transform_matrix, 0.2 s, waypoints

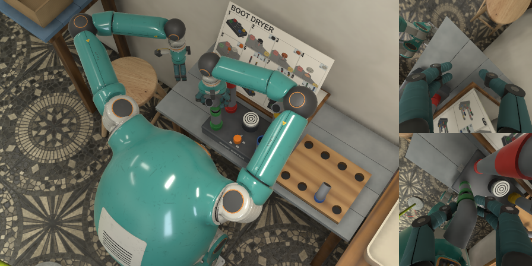R 346 78 221, 2 -2 -100, 66 -75 3, 28, tips 0 -22 144, 12 23 146, -12 23 146. L 412 288 152, 0 -1 -100, 76 65 -1, 50, tips 0 34 145, 12 -33 146, -12 -33 147. Base. Camera -292 -485 1701, 31 32 -89, 63 -77 -6
right matrix: 0.752 0.659 0.024 0.346 0.660 -0.751 -0.018 0.078 0.006 0.029 -1.000 0.221; gripper: 0.028; thumb: 0.000 -0.022 0.144; index: 0.012 0.023 0.146; middle: -0.012 0.023 0.146
left matrix: -0.649 0.760 -0.004 0.412 0.760 0.649 -0.010 0.288 -0.005 -0.009 -1.000 0.152; gripper: 0.050; thumb: 0.000 0.034 0.145; index: 0.012 -0.033 0.146; middle: -0.012 -0.033 0.147
base: 0.000 0.000 0.000

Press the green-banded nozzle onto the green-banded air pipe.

right matrix: 0.752 0.659 0.017 0.346 0.659 -0.752 -0.023 0.077 -0.002 0.029 -1.000 0.192; gripper: 0.013; thumb: 0.000 0.012 0.126; index: 0.012 -0.006 0.134; middle: -0.012 -0.007 0.133
left matrix: -0.651 0.759 -0.008 0.412 0.759 0.650 -0.022 0.288 -0.011 -0.021 -1.000 0.152; thumb: 0.000 0.035 0.145
base: -0.001 0.000 0.000
